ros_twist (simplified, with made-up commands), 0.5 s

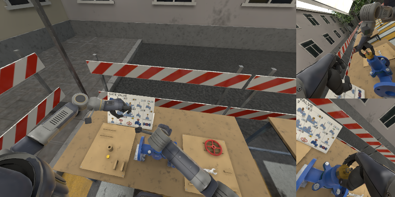R 429 -1 1020, 0 0 -100, 98 -19 0, 41, tips 15 18 124, 25 74 126, 7 74 125, -10 42 56, -22 42 51. L 479 201 1122, 17 -42 -89, -33 83 -45, 13, tips 18 -27 107, 17 -67 107, 6 -43 74, -10 -40 66, -22 -39 59. Base. Camera 114 14 1640, 70 12 -70, 17 -99 0

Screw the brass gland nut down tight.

right_twist: {linear: {x: 0.002, y: 0.000, z: 0.001}, angular: {x: 0.00, y: 0.00, z: -0.74}}
right_gripper: {position: 0.027}
right_thumb: {thumb_x: 0.003, thumb_y: 0.000, thumb_z: 0.002}
right_index: {index_x: 0.000, index_y: 0.000, index_z: 0.000}
right_middle: {middle_x: 0.000, middle_y: 0.000, middle_z: 0.000}
right_ring: {ring_x: 0.001, ring_y: 0.003, ring_z: -0.001}
right_little: {little_x: 0.000, little_y: 0.000, little_z: 0.000}
left_twist: {linear: {x: 0.001, y: 0.000, z: 0.000}, angular: {x: 0.00, y: 0.00, z: 0.00}}
left_gripper: {position: 0.013}
left_thumb: {thumb_x: 0.000, thumb_y: 0.000, thumb_z: 0.000}
left_index: {index_x: 0.000, index_y: 0.000, index_z: 0.000}
left_middle: {middle_x: 0.000, middle_y: 0.000, middle_z: 0.000}
left_ring: {ring_x: 0.000, ring_y: 0.000, ring_z: 0.000}
left_little: {little_x: 0.000, little_y: 0.000, little_z: 0.000}
cmd_vel: {linear: {x: 0.000, y: 0.000}, angular: {z: 0.000}}
